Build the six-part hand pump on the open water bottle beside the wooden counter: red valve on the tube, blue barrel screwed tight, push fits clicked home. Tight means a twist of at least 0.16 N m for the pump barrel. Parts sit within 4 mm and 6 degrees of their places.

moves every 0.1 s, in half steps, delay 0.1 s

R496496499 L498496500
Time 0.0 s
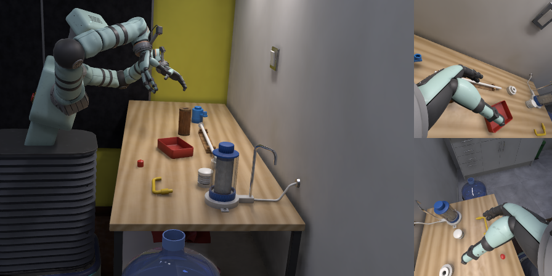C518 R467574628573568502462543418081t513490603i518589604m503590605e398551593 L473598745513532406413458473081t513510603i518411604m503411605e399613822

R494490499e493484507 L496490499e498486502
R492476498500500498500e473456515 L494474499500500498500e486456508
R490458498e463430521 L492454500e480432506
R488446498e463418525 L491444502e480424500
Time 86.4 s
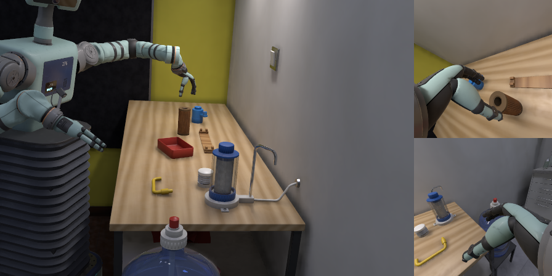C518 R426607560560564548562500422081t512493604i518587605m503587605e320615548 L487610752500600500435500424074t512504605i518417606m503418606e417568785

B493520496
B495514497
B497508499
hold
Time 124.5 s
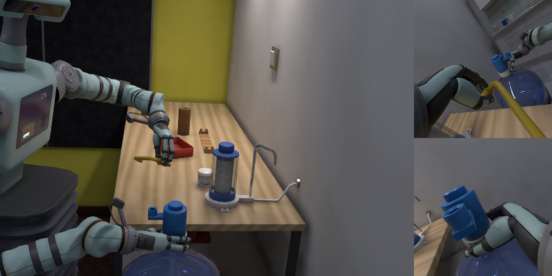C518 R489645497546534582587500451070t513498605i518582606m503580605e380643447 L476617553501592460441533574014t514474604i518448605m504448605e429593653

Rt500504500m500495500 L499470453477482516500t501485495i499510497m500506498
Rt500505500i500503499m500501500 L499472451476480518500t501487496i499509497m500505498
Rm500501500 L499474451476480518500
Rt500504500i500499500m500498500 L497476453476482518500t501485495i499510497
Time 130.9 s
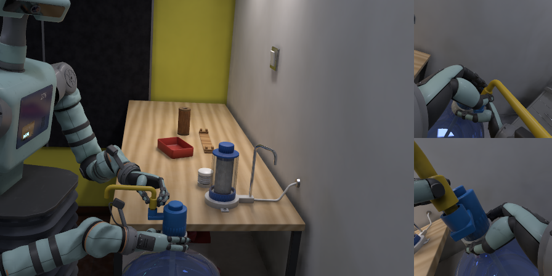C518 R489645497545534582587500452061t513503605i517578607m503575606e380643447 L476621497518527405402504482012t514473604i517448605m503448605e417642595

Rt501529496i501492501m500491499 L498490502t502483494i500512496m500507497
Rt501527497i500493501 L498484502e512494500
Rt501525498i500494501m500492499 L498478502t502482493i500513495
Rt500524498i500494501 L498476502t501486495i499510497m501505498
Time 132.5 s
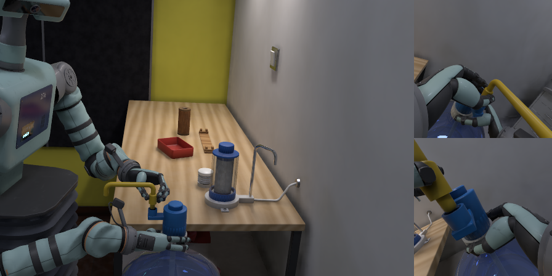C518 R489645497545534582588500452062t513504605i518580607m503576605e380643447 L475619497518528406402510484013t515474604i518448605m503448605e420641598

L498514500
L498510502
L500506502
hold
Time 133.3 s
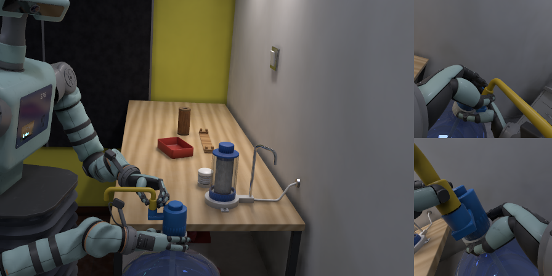C518 R489645497545534582588500452062t513504605i518580607m503576605e380643447 L476623497518527406402511484013t517474604i518448605m503448605e419641598

R498500500500500502500t503547486i500476500m500482497 L500500500501502496500t504461476i499527486m501514493
R500502500499500506500t504548486i500476500m501481497 L500504500503504496500t504461475i498528485m501514493
R500502500499500506500t503548485i499477499m501480497 L500510500t503460475i498529485m501515493e509496508
R502504500499500506500 L500514498t502461475i498530484e503500505
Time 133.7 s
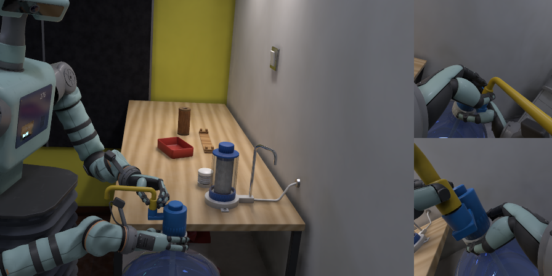C518 R488646497545535582587502452059t513505605i518577607m504577605e380643447 L476623497518527405402513486010t519471604i518447605m503449605e419641599

R502506500499500506500 L500516498e498502502
R502506500499500506500 L500516498
Rm499478496 L500516498
hold
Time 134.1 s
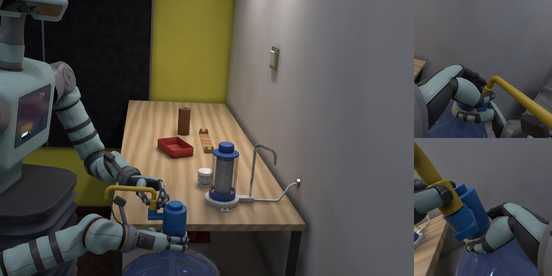C518 R488646498544537582587504451059t513506605i518577607m505577606e381643447 L475623497518527405402515486010t519470603i519447606m503449605e420641600

hold
R502504500502500500500 L500508498
R502500498503500496500 L500502500
R500496498501498494500 L500496500
R500494498501500494500 L498490502
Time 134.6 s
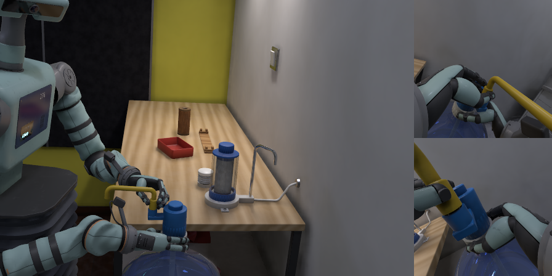C518 R488646498545535582587502451059t513506605i517577607m504577605e381643447 L475623497518528406402514486010t519471603i519447606m502449605e420641600

R500494498501500496500
hold
hold
hold
Rt503544487i501479500m500481497 Lt502464478i498528485m503514493
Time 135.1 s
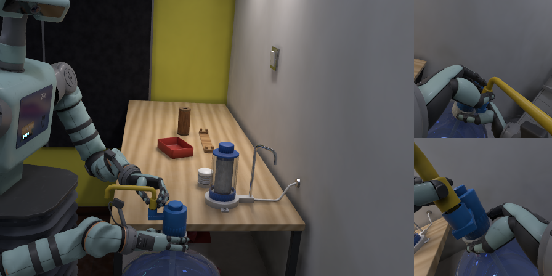C518 R488645498545534582588500452059t513505605i516577607m503576605e380643447 L475622497517528406402513486010t518471603i518447606m502449605e420641599

Rt502537492i501485501m500484499 L498496502t500469484i498524489m502512495
Rt502533494i501489501m500485499 L498488502t500473487i498521491m501511495
Rt501529496i501491501m500486499 L498478500t499477490i498518493m500509496
Rt501527497i501493501m500487499 L498474500t498484494i498513495m501507497
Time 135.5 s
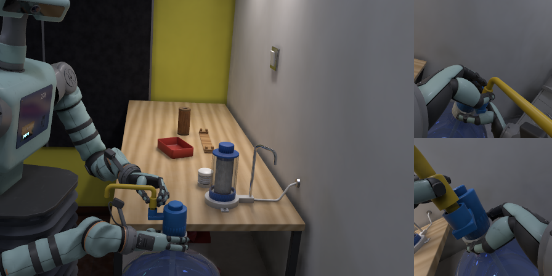C518 R488645497546534582587500452060t513505605i517577607m503577606e380643447 L475621498517528406402513486011t518472604i519447606m503449605e420641599

Rt501525497i501494501m500488499 L500476500t499485495i498512496m501506498
Rt501524498i501495501 L500484500t499486495i500512496m501505498e512494500
Rt501523498i501496501m501489499 Li500511497
Rt501522498 Li500510497
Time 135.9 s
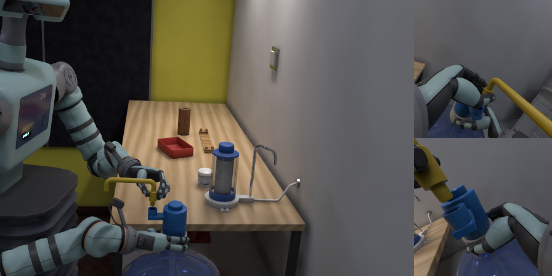C518 R488645497546534582587500451061t513504605i517578607m502577606e380643447 L475617497517528406402513486012t517473604i518447606m503449605e423640598

Ri501496500m500490499 L498498502
Rt500521498m500490499 Lm500505498
L498506502503500496500t500486496
L500514500505500495500
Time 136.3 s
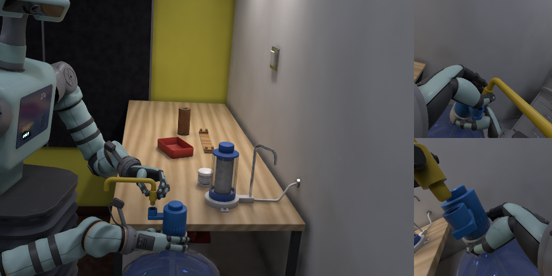C518 R488645497546534582587500451061t513504605i518578607m503577606e380643447 L475617497517528406402513486013t517473604i518447606m504448605e423639599

L500518500505500497500
L498520500502500498500
L498518500
L498512500
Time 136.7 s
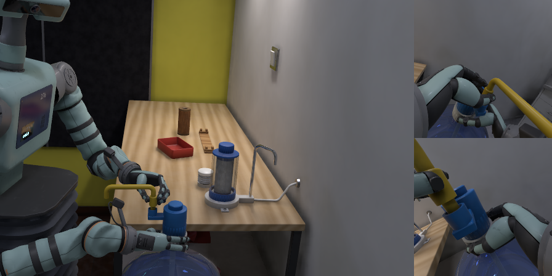C518 R488645497546534582587500452061t513504605i518578607m503577606e380643447 L476621497518530406402516486013t517473605i518447606m503448605e421640599

L498504502t501486495i499509497
Lt501485495i499510497
L498500500t501483494i499511496
Lt501482493i499513496m500506498
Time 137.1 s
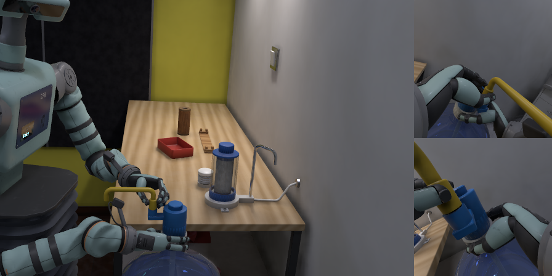C518 R488645497546534582587500452061t513504605i518578607m503577606e380643447 L475623498518530406402516486012t519473604i518447606m503448605e420640600

Rt501526497i500494501m501488499 Lt501477490i499517494m500508497
R500500500500500502500t503540491i500483501m501483498 L500502500500500498500t502465480i498525488m501513494
R500502500499500504500t504548486i499477500m501480497 L500504500501502496500t503461474i498530484m501515492
R500502500499500506500t504548485i499476499m500479496 L500508500t502461474i497530484m501516492
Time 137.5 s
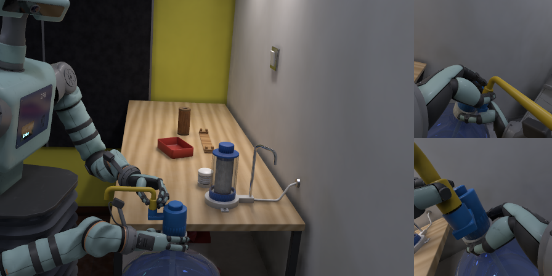C518 R488646498546535582587500451060t513505605i518577607m503577606e380643447 L475623497518530406402517486011t520471604i519447606m503449605e420641600

R502504500501500506500 L500512498
R502506500501500506500m500478496 L498516498i498531484
R502508500499498506500 L498516498
R502508500499498506500 Lt497464476i497531483
